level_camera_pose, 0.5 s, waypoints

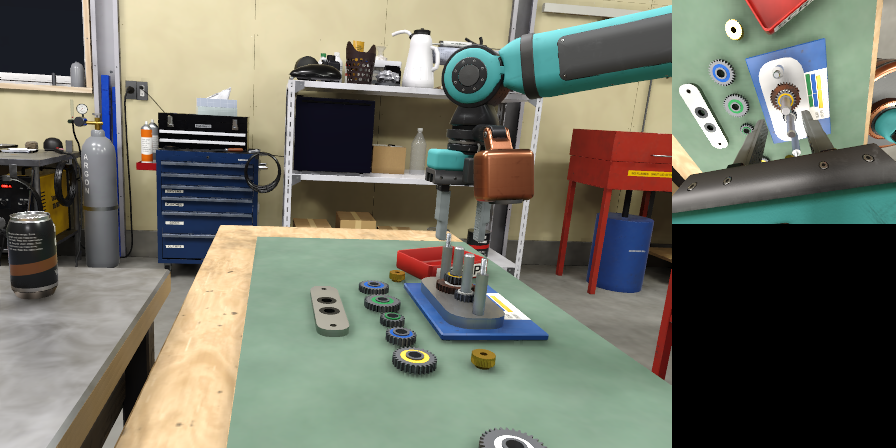R 196 163 757, -1 100 -1, 99 1 12, 48. Camera 1098, 1 21 98, 100 -5 0
R549541439499600499599501512048

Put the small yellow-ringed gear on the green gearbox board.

R550557442500600499599500512049
